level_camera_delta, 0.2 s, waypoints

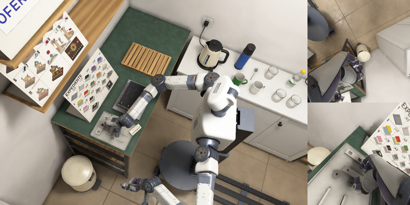R -122 1670 650, 0 100 1, -92 0 39, 17, tips 17 24 106, 17 69 107, 6 43 74, -10 41 66, -21 39 60. L -22 1543 250, -93 31 19, -31 -95 4, 10, tips 15 -34 124, 24 -59 125, 7 -60 125, -10 -40 66, -21 -39 59. Camera 1703, 9 89 45, 100 -10 0

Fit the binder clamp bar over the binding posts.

R502501509500500500499t500500500i500500500m500500500r500500500l500500500 L500500500500500500499i500500500m500499500r500500500l500500500
